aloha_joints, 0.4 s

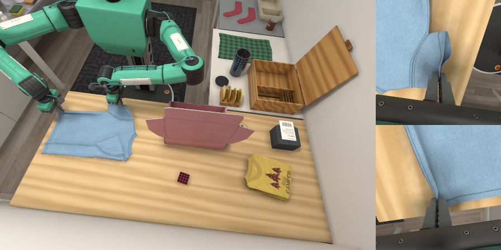R joints 90 50 -92 109 -91 88 -31, 563 -237 42, -2 0 -100, 100 0 -2, 3. L joints 100 30 -100 116 96 -82 -5, 489 68 73, 0 0 -100, -100 1 0, 4. Torso joints 514. Base. Camera 991 431 888, -46 1 -89, -10 99 7
[1.754, 0.524, -1.739, 2.031, 1.667, -1.429, -0.092, 0.04, 1.571, 0.873, -1.613, 1.905, -1.581, 1.529, -0.535, 0.03, 0.514, 0.000, 0.000, 0.000]

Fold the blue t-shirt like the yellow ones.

[1.791, 0.508, -1.713, 1.920, 1.762, -1.480, -0.192, 0.05, 1.585, 0.842, -1.600, 1.829, -1.515, 1.576, -0.580, 0.05, 0.514, 0.000, 0.000, 0.000]
